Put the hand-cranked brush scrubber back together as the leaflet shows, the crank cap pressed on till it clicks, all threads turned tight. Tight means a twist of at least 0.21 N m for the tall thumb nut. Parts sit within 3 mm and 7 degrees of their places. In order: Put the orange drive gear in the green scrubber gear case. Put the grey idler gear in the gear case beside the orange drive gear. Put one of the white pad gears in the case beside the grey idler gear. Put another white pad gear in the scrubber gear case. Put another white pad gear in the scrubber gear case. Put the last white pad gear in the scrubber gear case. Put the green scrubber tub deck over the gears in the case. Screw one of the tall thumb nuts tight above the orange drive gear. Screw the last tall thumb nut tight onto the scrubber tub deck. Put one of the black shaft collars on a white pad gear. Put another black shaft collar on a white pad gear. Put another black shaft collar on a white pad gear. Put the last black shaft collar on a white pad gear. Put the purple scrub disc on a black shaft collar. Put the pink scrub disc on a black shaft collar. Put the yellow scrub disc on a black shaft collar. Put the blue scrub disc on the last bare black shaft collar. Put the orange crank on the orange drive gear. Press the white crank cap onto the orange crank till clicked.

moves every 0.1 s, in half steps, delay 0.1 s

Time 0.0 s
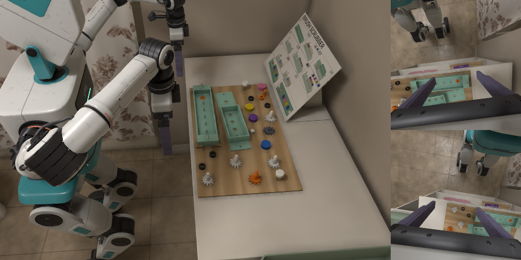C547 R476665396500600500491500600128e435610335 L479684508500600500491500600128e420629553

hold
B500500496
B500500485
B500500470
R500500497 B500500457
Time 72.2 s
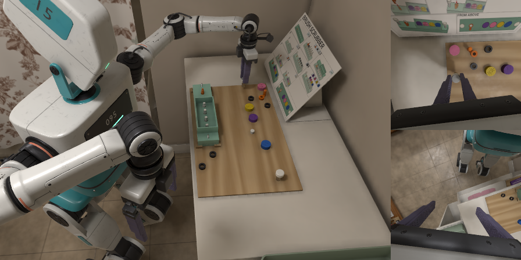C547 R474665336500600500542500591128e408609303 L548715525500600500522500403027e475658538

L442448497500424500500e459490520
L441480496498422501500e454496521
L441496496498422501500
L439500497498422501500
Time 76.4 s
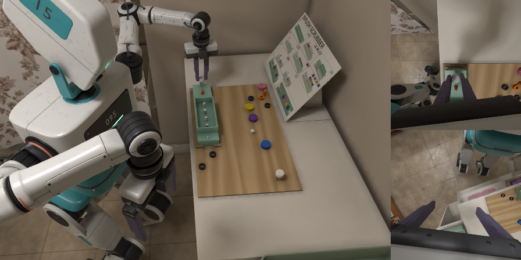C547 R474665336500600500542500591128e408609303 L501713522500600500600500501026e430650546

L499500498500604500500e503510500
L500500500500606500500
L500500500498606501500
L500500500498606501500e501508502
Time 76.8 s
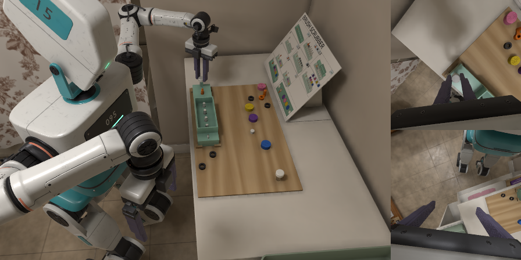C547 R474665336500600500542500591128e408609303 L501713522500600500578500437026e430651546

L497500500500604500500
L498500501500604500500e498510501
L498500501500606500500
L498500501500606500500e503508500
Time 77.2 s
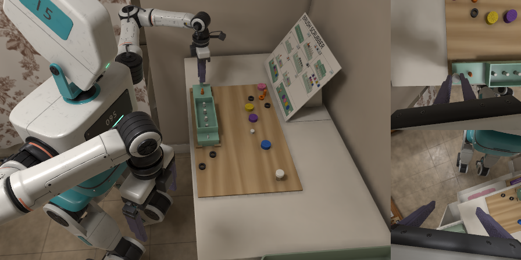C547 R474665336500600500542500591128e408609303 L501713522500600500499500400026e430653546

L498500501500604500500
L498500501500604500500e503510500
L498500501500606500500
L498500501501606502500
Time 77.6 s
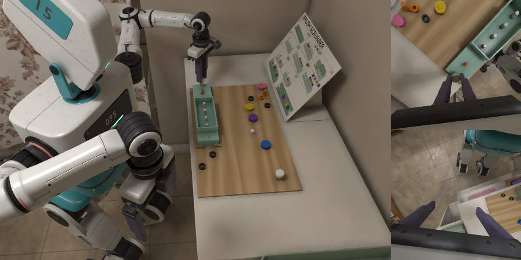C547 R474665336500600500542500591128e408609303 L501713522500600500428500431026e431655547

L500500503501604502500e501506502
L500500503500604500500
L500500503500606500500e498512501
L500500503500606500500
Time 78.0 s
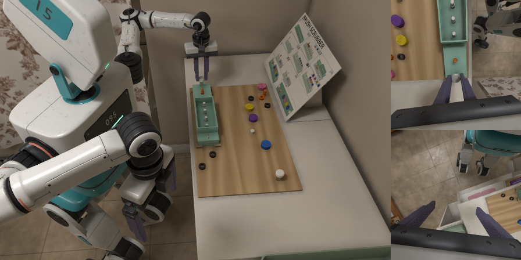C547 R474665336500600500542500591128e408609303 L501713522500600500400500503026e431656547

L500500503500606500500
L501500502500604500500e501508502
L501500502502604499500
L501500502502606499500
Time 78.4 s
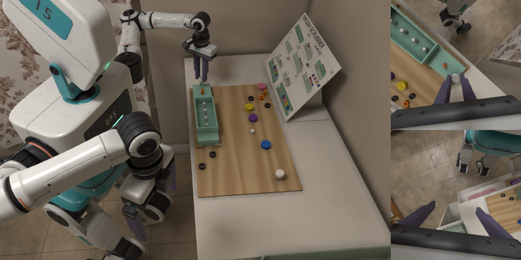C547 R474665336500600500542500591128e408609303 L501713522500600500432500573026e431658547

L501500502500606500500e504508502
L501500502500598500510
L501500502500560500500
L500500500500522500500
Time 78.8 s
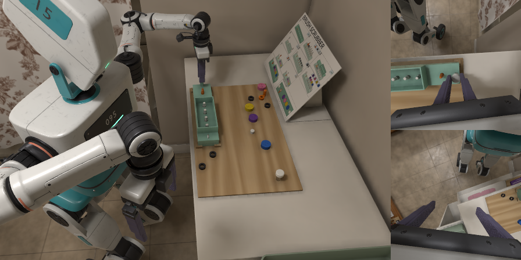C547 R474665336500600500542500591128e408609303 L501713522500600500499500600026e431658547

hold
hold
hold
hold
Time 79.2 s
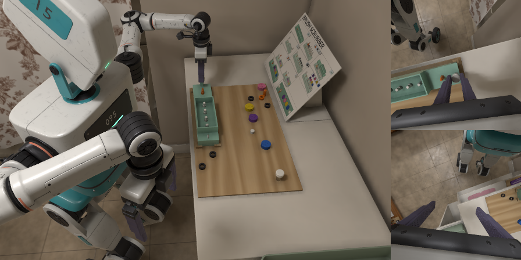C547 R474665336500600500542500591128e408609303 L501713522500600500503500600034e431658547

hold
L500500500500492500500
L500500500500456500500
L500500500500416500500e500498500
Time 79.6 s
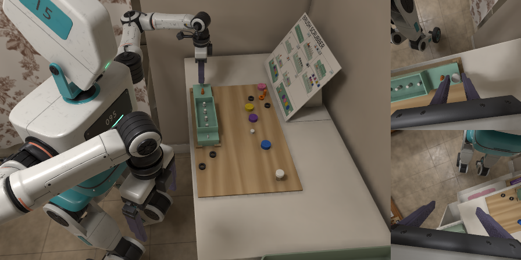C547 R474665336500600500542500591128e408609303 L501713522500600500496500600036e431658547

L500500500500398500500
L500500500500396500500e500498500
L500500500500394500500
L500500500500394500500
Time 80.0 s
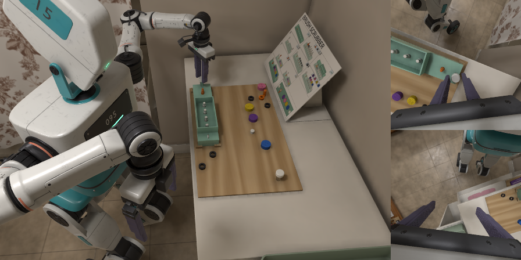C547 R474665336500600500542500591128e408609303 L501713522500600500429500570036e431657547

L500500500500394500500e500498500
L500500500500396500500
L500500500500396500500
L500500500500394500500e497494500
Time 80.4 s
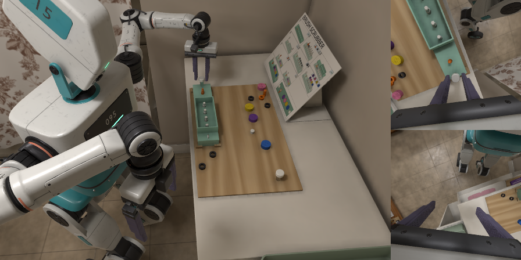C547 R474665336500600500542500591128e408609303 L501713522500600500400500508036e431656547

L500500500502394499500
L500500500500396500500e497496500
L500500500500396500500
L500500500500394500500e500498500
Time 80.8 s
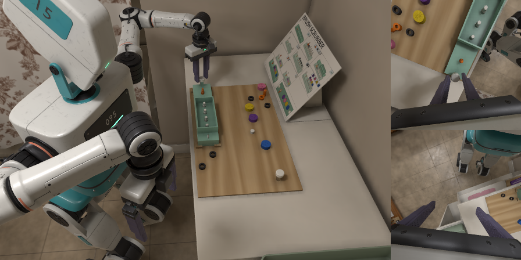C547 R474665336500600500542500591128e408609303 L501713522500600500425500434036e431654547

L500500500500394500500
L500500500500396500500
L500500500500396500500e502494499
L500500500502394499500
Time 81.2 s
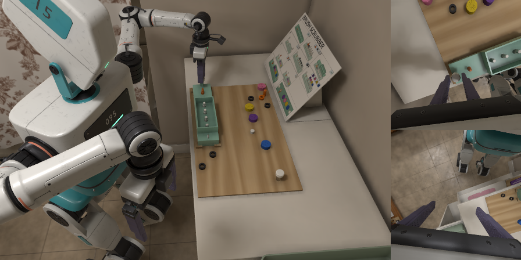C547 R474665336500600500542500591128e408609303 L501713522500600500504500400036e430653546

L500500500502394499500e502496499
L500500500500394500500
L500500500500396500500
L500500500500396500500e497496500
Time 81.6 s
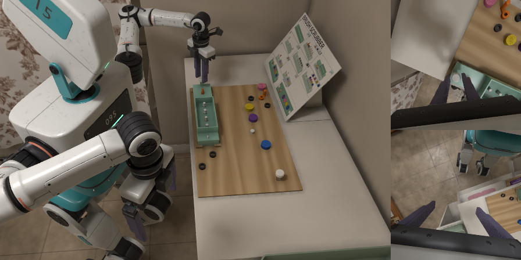C547 R474665336500600500542500591128e408609303 L501713522500600500568500426036e430652546

L500500500500394500500
L500500500500394500500
L500500500500394500500e499490498
L500500500500396500500
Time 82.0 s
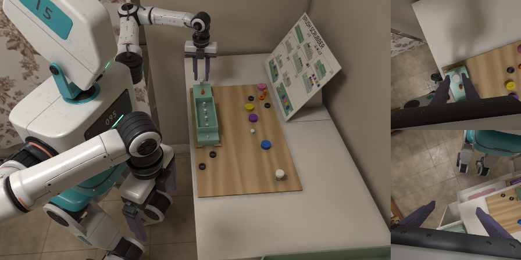C547 R474665336500600500542500591128e408609303 L501713522500600500600500507036e430649546

L500500500500396500500e502494499
L500500500500402500500
L500500500500438500500
hold
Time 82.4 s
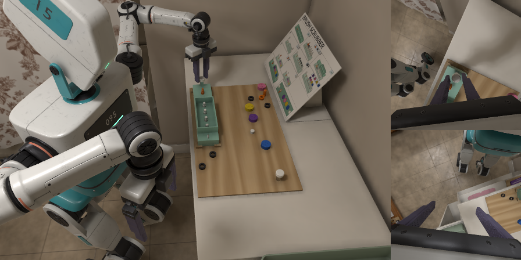C547 R474665336500600500542500591128e408609303 L501713522500600500569500572036e430647546

hold
L500500500500500500464
hold
hold
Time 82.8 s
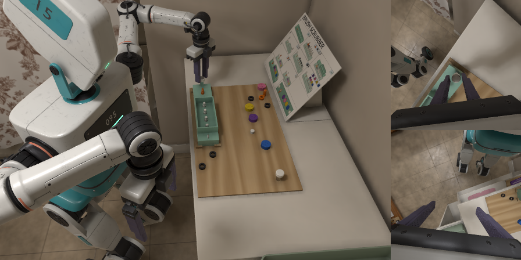C547 R474665336500600500542500591128e408609303 L501713522500600500566500575036e430647546

hold
hold
hold
L500500500500544500500e501510502
L500500500500588500500
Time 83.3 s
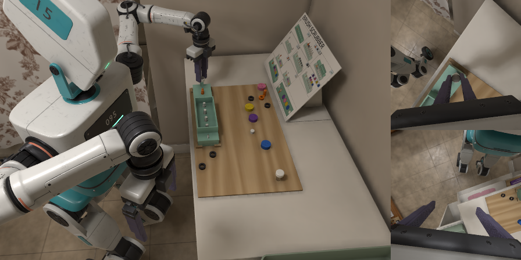C547 R474665336500600500542500591128e408609303 L501713522500600500576500565027e430648546

L500500500500604500500
L499500498500606500500e501512502
L499500498500606500500
L500500500500606500500
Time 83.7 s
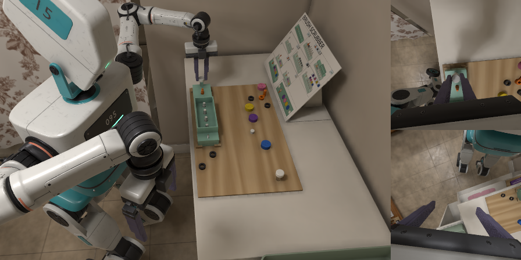C547 R474665336500600500542500591128e408609303 L501713522500600500600500492027e430650546

L500500500500606500500e498510501
L500500500500604500500
L500500500500604500500e501512502
L500500500500606500500
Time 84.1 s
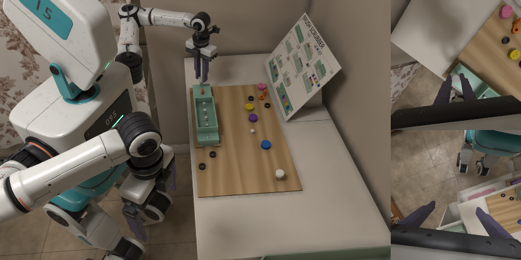C547 R474665336500600500542500591128e408609303 L501713522500600500564500423027e430652546

L500500500500606500500
L498500501500606500500e503512500
L498500501500606500500
L498500501500604500500
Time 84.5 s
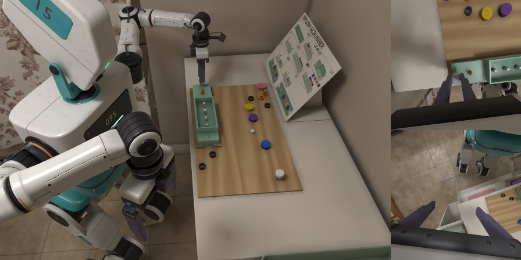C547 R474665336500600500542500591128e408609303 L501713522500600500489500401027e430654546

L498500501500604500500e500504500
L498500501500606500500
L498500501501606502500e501508502
L498500501501604502500
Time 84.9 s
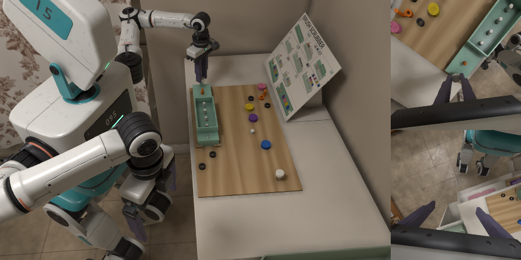C547 R474665336500600500542500591128e408609303 L501713522500600500428500431027e430654546

L498500501500606500500e503510500
L498500501500606500500
L500500503500606500500
L500500503500606500500e503506500
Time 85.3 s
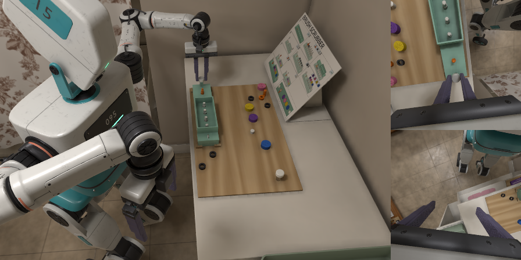C547 R474665336500600500542500591128e408609303 L501713522500600500401500513027e431656547

L501500502500604500500
L501500502502604499500e503508500
L501500502502606499500
L501500502500606500500
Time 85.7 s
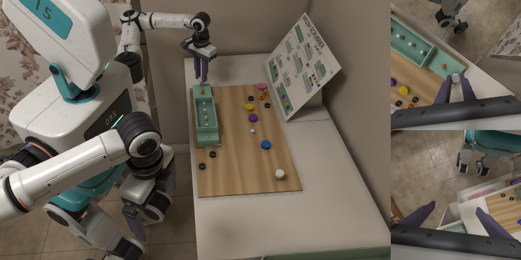C547 R474665336500600500542500591128e408609303 L501713522500600500440500580027e431657547

L501500502500604500500e504508502
L501500502502598499510
L501500502500562500500
L500500500500522500500
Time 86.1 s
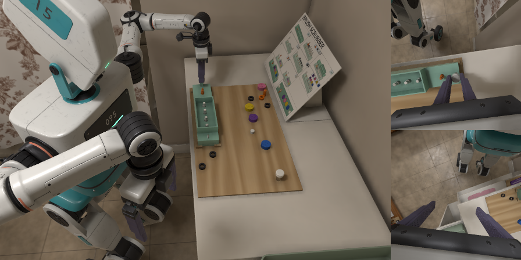C547 R474665336500600500542500591128e408609303 L501713522500600500502500600027e431658547

hold
L500500500500492500500
L500500500500454500500
L502500499500416500500e498500501
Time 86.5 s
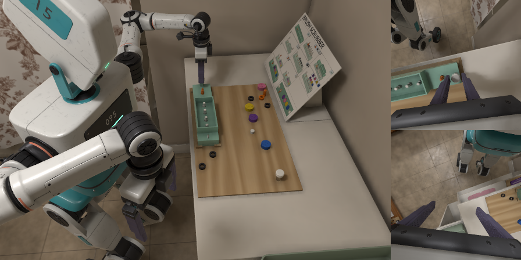C547 R474665336500600500542500591128e408609303 L501713522500600500497500600037e431658547

L500500500500398500500
L500500500500396500500e500498500
L500500500500394500500
L500500500500394500500
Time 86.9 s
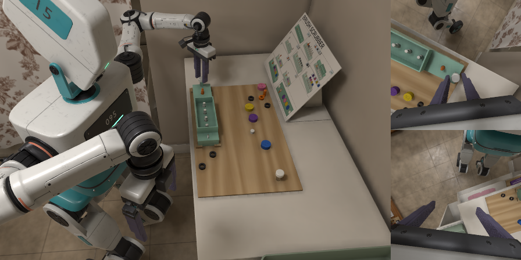C547 R474665336500600500542500591128e408609303 L501713522500600500422500563037e431657547

L500500500500396500500e497494500
L500500500500396500500
L500500500500394500500e500500500
L500500500500394500500
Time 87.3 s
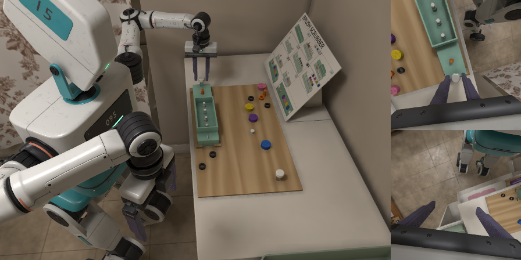C547 R474665336500600500542500591128e408609303 L501713522500600500401500488037e431656547

L500500500500396500500e497494500
L500500500500396500500
L500500500500394500500e497496500
L500500500500394500500
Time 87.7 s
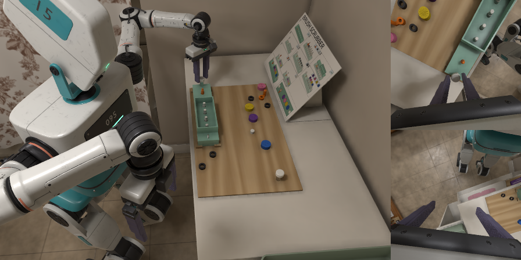C547 R474665336500600500542500591128e408609303 L501713522500600500439500421037e431654546

L500500500500394500500e497496500
L500500500502396499500
L500500500502396499500e502494499
L500500500500394500500
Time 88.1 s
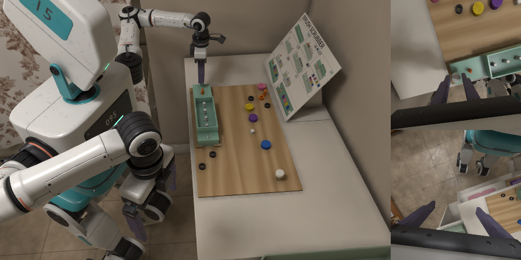C547 R474665336500600500542500591128e408609303 L501713522500600500514500401037e430653546

L500500500500394500500e500496500
L500500500500396500500
L502500499500396500500
L500500500500394500500e497496500
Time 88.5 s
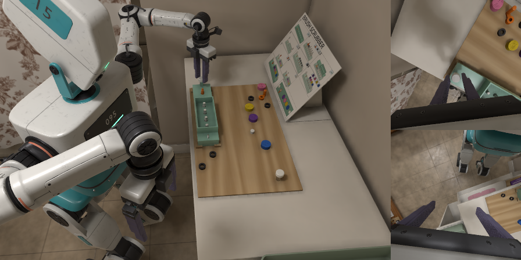C547 R474665336500600500542500591128e408609303 L501713522500600500574500433037e430652546

L498500501500394500500
L500500500500394500500
L500500500500396500500e502492499
L500500500500396500500
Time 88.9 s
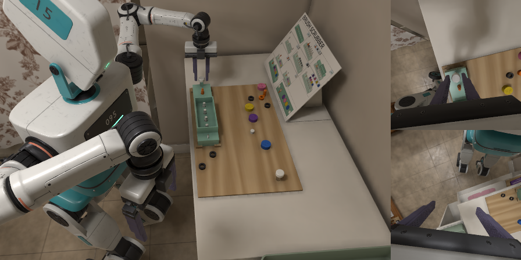C547 R474665336500600500542500591128e408609303 L501713522500600500599500516037e430649546

L500500500500394500500e497494500
L500500500500402500500
L500500500500440500500
L500500500500478500500
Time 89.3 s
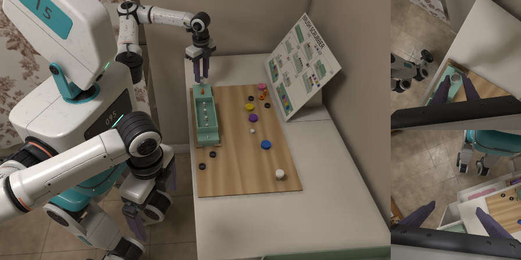C547 R474665336500600500542500591128e408609303 L501713522500600500568500573037e430648546

hold
L500500500500500500463
hold
hold
hold
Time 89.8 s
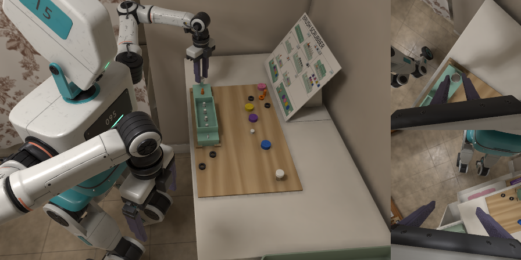C547 R474665336500600500542500591128e408609303 L501713522500600500566500575037e430648546

hold
hold
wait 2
L500500500500546500500
L500500500498590501500e504512502
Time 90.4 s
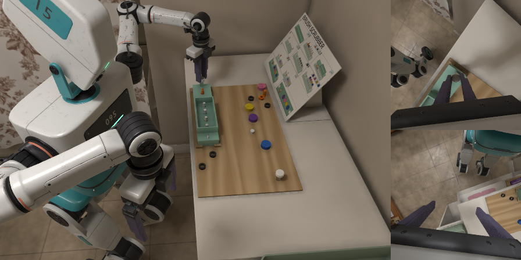C547 R474665336500600500542500591128e408609303 L501713522500600500576500565026e430648546

L500500500498604501500
L499500498500604500500e501512502
L499500498500604500500
L500500500500606500500e501510502
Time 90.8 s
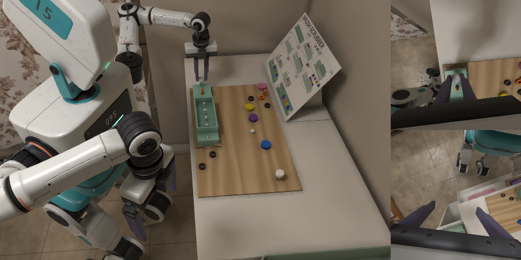C547 R474665336500600500542500591128e408609303 L501713522500600500600500492026e430650546

L500500500500606500500
L500500500500606500500e498510501
L499500498500606500500
L499500498500604500500
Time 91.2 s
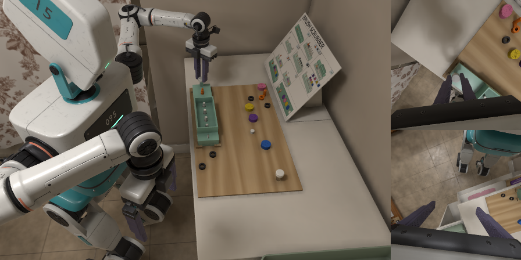C547 R474665336500600500542500591128e408609303 L501713522500600500563500423026e430652546

L500500500500604500500e501512502
L500500500500606500500
L500500500500606500500
L500500500500606500500e503508500
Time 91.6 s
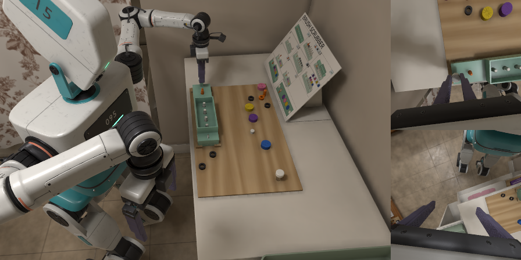C547 R474665336500600500542500591128e408609303 L501713522500600500499500400026e430653546

L500500500500606500500
L500500500500606500500
L498500501500604500500e500506500
L498500501500604500500
